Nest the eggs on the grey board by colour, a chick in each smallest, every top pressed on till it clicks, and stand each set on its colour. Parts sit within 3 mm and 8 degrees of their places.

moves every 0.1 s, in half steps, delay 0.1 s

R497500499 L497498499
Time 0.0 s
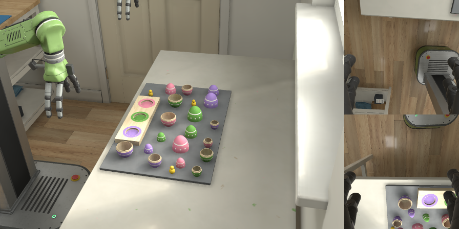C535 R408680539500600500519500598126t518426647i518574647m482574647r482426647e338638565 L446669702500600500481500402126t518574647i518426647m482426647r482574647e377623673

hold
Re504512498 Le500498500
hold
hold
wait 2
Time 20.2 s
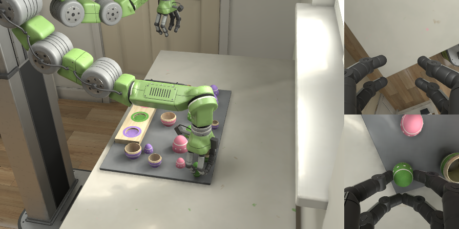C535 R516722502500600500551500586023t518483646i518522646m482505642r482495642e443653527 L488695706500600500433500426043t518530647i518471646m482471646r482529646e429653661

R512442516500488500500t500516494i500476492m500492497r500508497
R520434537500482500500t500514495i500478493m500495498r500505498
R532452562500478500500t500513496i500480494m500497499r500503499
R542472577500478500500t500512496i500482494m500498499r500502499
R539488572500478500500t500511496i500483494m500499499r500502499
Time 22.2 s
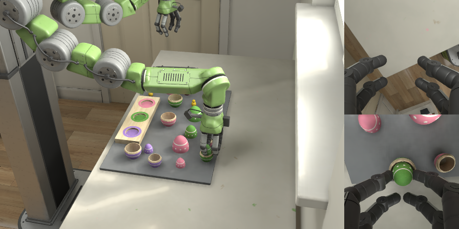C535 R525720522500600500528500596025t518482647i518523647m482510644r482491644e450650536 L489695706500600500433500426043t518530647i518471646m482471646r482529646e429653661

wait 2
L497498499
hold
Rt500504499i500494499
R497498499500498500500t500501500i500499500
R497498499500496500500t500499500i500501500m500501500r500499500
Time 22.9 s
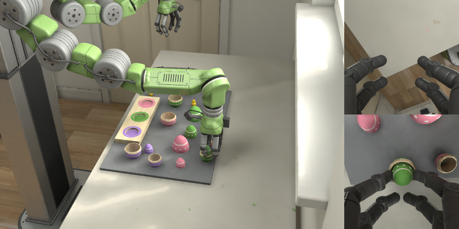C535 R525720522500600500527500596026t518481648i518523648m482510644r482489645e450650536 L489695706500600500433500426043t518530647i518471646m482471646r482529646e429653661

R498498501500496500500t500498500i500502500m500502500r500498500
R498498501502496499500t500498499i500502499m500503500r500497500
Rt500497499i500503499m500504500r500496500
R497496499499498498500t500493499i500507499m500512501r500488501
R497494499499496498500t500491500i500509500m500516502r500485502
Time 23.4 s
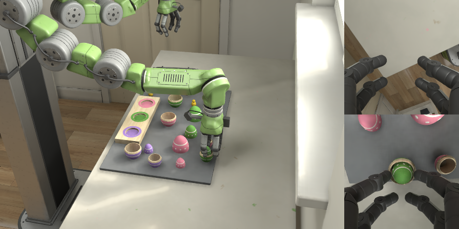C535 R525720522500600500524500597034t518477647i518527647m482515644r482484645e449650536 L489695706500600500433500426043t518530647i518471646m482471646r482529646e429653661

R496484502500494500500t500493500i500505500m500514502r500486501
R494468505500490500500i500501500
R486462522500478500500i500498500m500505501
R473470551500462500500
R461482579500452500500
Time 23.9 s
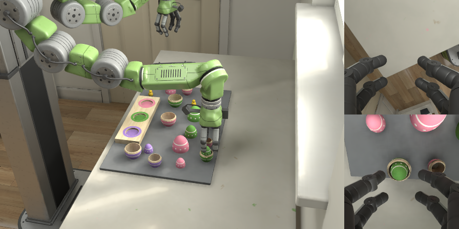C535 R523713527501600500507500600045t518470647i518531647m482529647r482471646e446652539 L489695706500600500433500426043t518530647i518471646m482471646r482529646e429653661

R454490593501448502500
R452494599501446502500
R451498597501446502500
R459506584501446502500
R469512564501450502500
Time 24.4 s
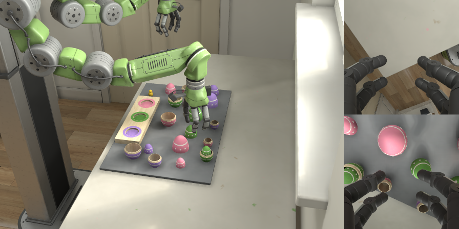C535 R512712552500600500459500591045t518470647i518530647m482530647r482471646e435659549 L488695706500600500433500426043t518530647i518471646m482471646r482529646e429653661

R481512538500462500500
R490506516500482500500
hold
hold
hold
R497540499
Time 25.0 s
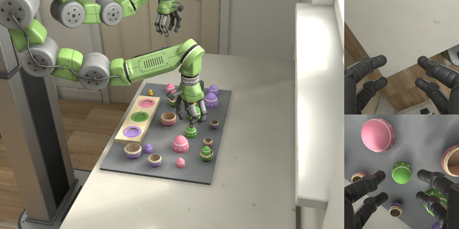C535 R509714557500600500444500583045t518470647i518530647m482530647r482470646e433661551 L489695706500600500433500426043t518530647i518471646m482471646r482529646e429653661

R497578499
R497572499r500500501
R499542498
R499520498
R497506499502500499500
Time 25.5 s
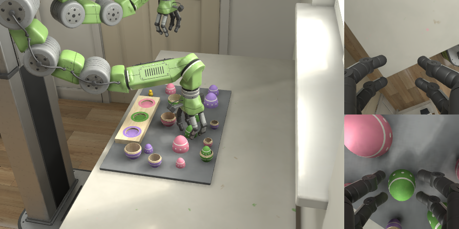C535 R509727557500600500444500583045t518470647i518530647m482530647r482470647e432665551 L489695706500600500433500426043t518530647i518471646m482471646r482529646e429653661

hold
hold
Rt500503500i500496500m500497500r500504500
Rt500509500i500491500m500491500r500509500
Rt500513500i500487500m500488500r500513500
